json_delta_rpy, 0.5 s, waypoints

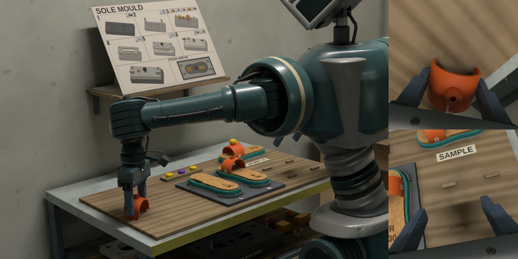R 401 -210 128, 57 0 -82, 0 -100 -1, 80. L 457 335 40, 1 0 -100, -50 87 0, 65. Base. Camera -908 1208 661, 76 -60 -25, -63 -77 -4

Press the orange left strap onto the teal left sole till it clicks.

{"right": {"position": {"x": 0.1, "y": -0.1, "z": 0.0}}, "left": {"position": {"x": 0.2, "y": -3.0, "z": 19.0}, "rotation": {"roll": 0.0, "pitch": 0.1, "yaw": 0.2}, "grip": 0.50}}
